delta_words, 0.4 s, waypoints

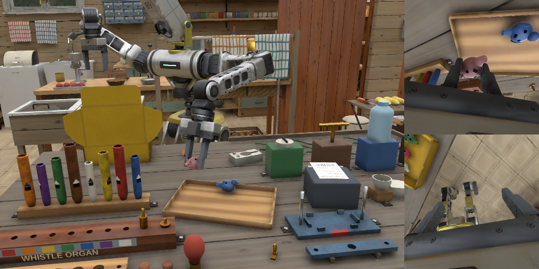R -452 153 1458, 0 100 0, -81 0 58, 110. L -31 370 902, -19 93 -31, 85 0 -52, 35. Base. Camera 469, -1 30 95, 100 2 0

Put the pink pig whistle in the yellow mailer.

R right 0 L left 8 up 35 away 69 tipaway 1 ccw 5 close 5 B500500500
